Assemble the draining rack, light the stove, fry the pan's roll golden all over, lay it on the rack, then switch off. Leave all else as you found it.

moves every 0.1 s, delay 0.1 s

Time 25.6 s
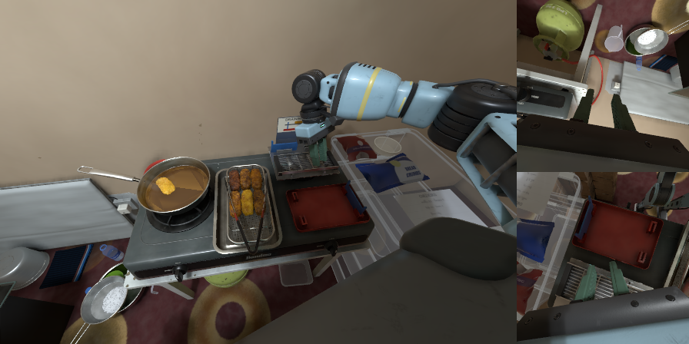C549 R543601352530591470431499428023e586542321 L403641239484570570402500478032e374551158 E476549

R456490522502471499500e447484509
R457491523501471498500e444484505
R459492524501471497500
R464496528500471496500
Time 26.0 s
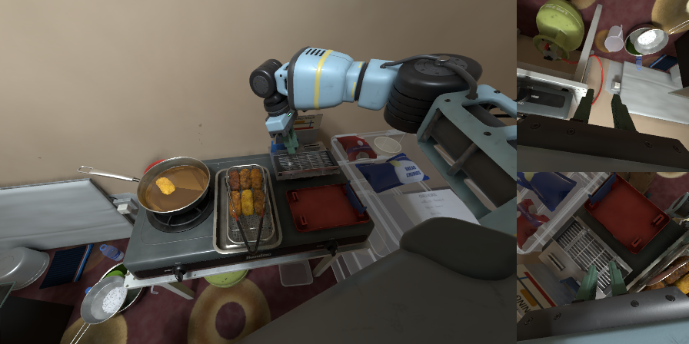C549 R524597362542590488469502405021e562536324 L403641239484570570402500478032e374551158 E476549

R472502533499472495500
R481507535499475494500
R489509532499479495500
R495509525499485496500
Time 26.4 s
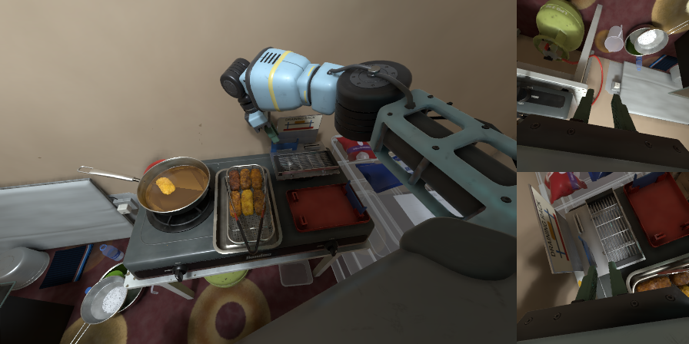C549 R514599376551586503506500400021e540540320 L403641239484570570402500478032e374551158 E476549

R499507517500490497500
R500505508
hold
R500501501500500500500
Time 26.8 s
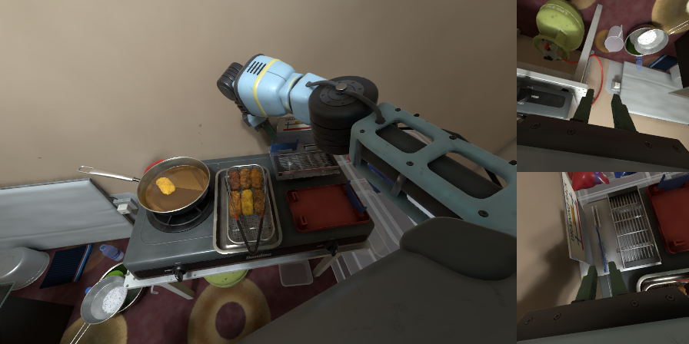C549 R514600381552585508515500401021e534543318 L403641239484570570402500478032e374551158 E476549

hold
hold
hold
hold
R502504500
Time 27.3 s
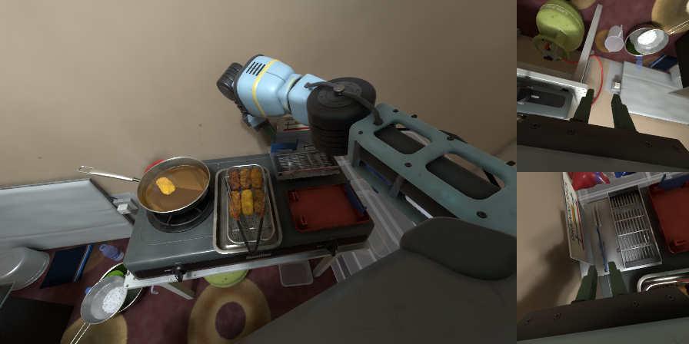C549 R514601381552585508515500401021e533543318 L403641239484570570402500478032e374551158 E476549

R504507500
R506512500
R508515500
R510518501
